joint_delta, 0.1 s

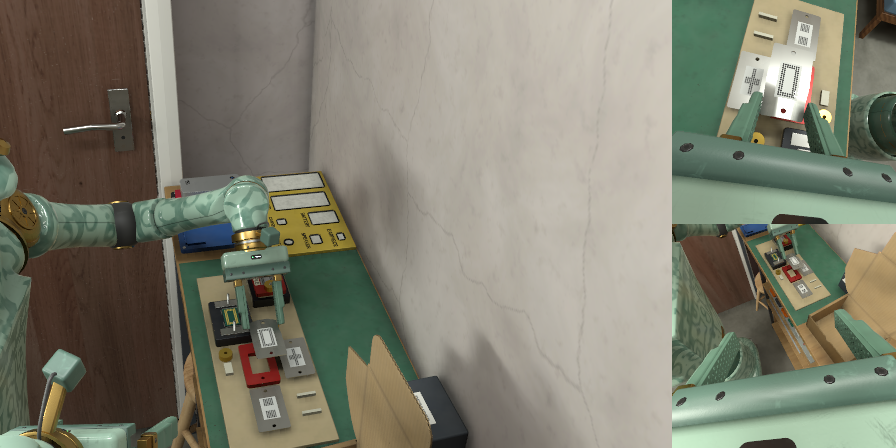R joints 76 54 0 123 -99 124 -54, 368 -223 342, 19 78 -59, 98 -12 17, 110. L joints 44 50 -15 108 -120 106 -77, 510 240 68, 15 -68 -72, -98 -21 0, 49. Torso joints 221. Base. Camera 530 -745 970, 8 81 -58, 100 -5 6

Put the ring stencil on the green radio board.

R501500500500500500500500 L430564575526556510467499 B500500500
